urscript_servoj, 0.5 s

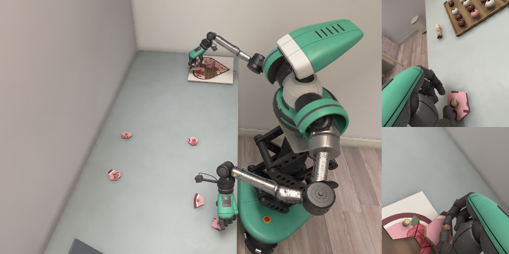R joints 8 54 40 71 70 -81 -48, 412 -657 871, 3 0 -100, 98 18 3, 1, tips 17 34 106, 19 56 109, 6 44 66, -10 41 59, -21 40 54. L joints 61 67 -62 108 43 -107 119, 471 403 853, 1 0 -100, -8 -100 0, 10, tips 18 -29 107, 17 -66 108, 6 -43 74, -10 -40 66, -21 -39 59. Torso joints 225. Base. Camera 675 952 1942, -10 -70 -70, -99 14 0
servoj([0.1379, 0.9480, 0.6918, 1.2446, 1.2232, -1.4184, -0.8377]) # right
rq_move(252) # right
set_thumb([0.017, 0.034, 0.106]) # right
set_index([0.019, 0.056, 0.109]) # right
set_middle([0.006, 0.044, 0.066]) # right
set_ring([-0.010, 0.041, 0.059]) # right
set_little([-0.021, 0.040, 0.054]) # right
servoj([1.0667, 1.1701, -1.0843, 1.8878, 0.7497, -1.8634, 2.0846]) # left
rq_move(227) # left
set_thumb([0.018, -0.029, 0.107]) # left
set_index([0.017, -0.066, 0.108]) # left
set_middle([0.006, -0.043, 0.074]) # left
set_ring([-0.010, -0.040, 0.066]) # left
set_little([-0.021, -0.039, 0.059]) # left
set_torso([0.225])
set_base([0.000, 0.000, 0.0000])

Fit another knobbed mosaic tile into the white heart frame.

servoj([0.1227, 1.0213, 0.8132, 0.9973, 1.2568, -1.4428, -1.0397]) # right
rq_move(254) # right
set_thumb([0.018, 0.036, 0.105]) # right
set_index([0.020, 0.053, 0.107]) # right
rq_move(226) # left
set_index([0.017, -0.065, 0.108]) # left
set_little([-0.022, -0.040, 0.059]) # left
set_base([0.000, 0.000, 0.0003])
